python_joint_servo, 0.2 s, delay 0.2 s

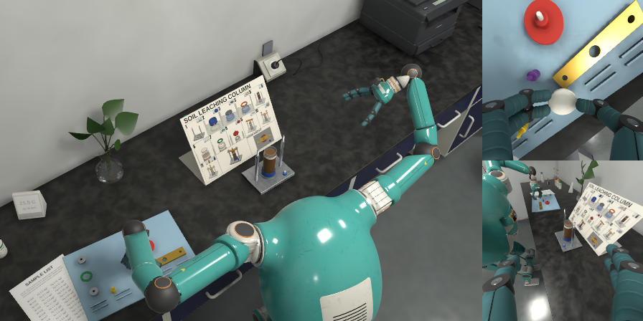R joints 46 85 25 83 137 -108 38, 416 -379 1146, 9 83 -55, 100 -8 4, 126, tips 0 -75 146, 12 74 147, -12 74 147. L joints 105 142 -101 126 -80 72 -124, 240 529 871, -2 0 -100, -62 -79 1, 32, tips 0 26 129, 12 -23 131, -12 -24 130. Torso joints 397. Base. Camera -676 599 2467, 59 -28 -76, -40 -92 2
right.servo_j([0.809, 1.482, 0.440, 1.454, 2.388, -1.881, 0.670])
right.gripper.move(0.126)
right.move_thumb(0.000, -0.075, 0.146)
right.move_index(0.012, 0.074, 0.147)
right.move_middle(-0.012, 0.074, 0.147)
left.servo_j([1.839, 2.480, -1.758, 2.202, -1.404, 1.258, -2.168])
left.gripper.move(0.032)
left.move_thumb(0.000, 0.026, 0.129)
left.move_index(0.012, -0.023, 0.131)
left.move_middle(-0.012, -0.024, 0.130)
torso.move(0.397)
base.move(0.000, 0.000, 0.000)

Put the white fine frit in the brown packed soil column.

right.servo_j([0.812, 1.484, 0.441, 1.453, 2.391, -1.882, 0.671])
left.servo_j([1.894, 2.353, -1.555, 2.360, -1.326, 1.393, -1.828])
left.gripper.move(0.018)
left.move_thumb(0.000, 0.023, 0.128)
left.move_index(0.012, -0.021, 0.130)
left.move_middle(-0.012, -0.021, 0.130)
torso.move(0.396)
